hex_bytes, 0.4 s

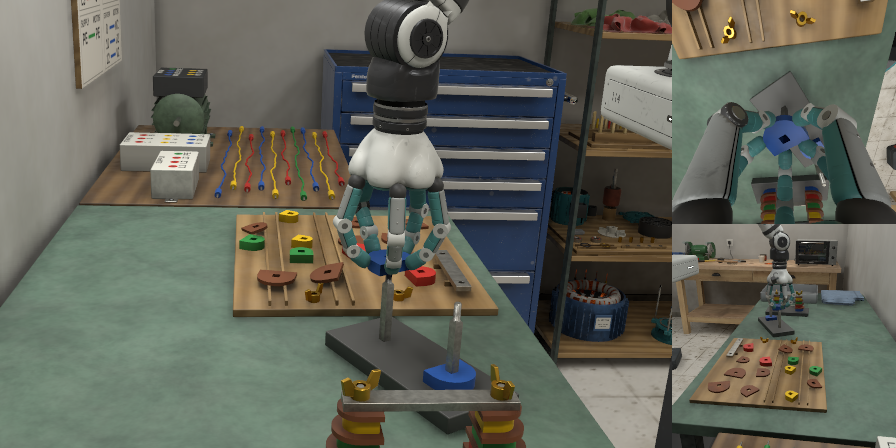R 76 321 893, -1 100 2, 58 2 -81, 40, tips 0 -30 145, 29 -10 146, 14 23 145, -14 22 145, -29 -10 146. Base. Camera 451, 1 31 95, 100 -4 0

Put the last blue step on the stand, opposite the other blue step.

80880191D800800800D86800800800800800800800800800800800800800800800800800800
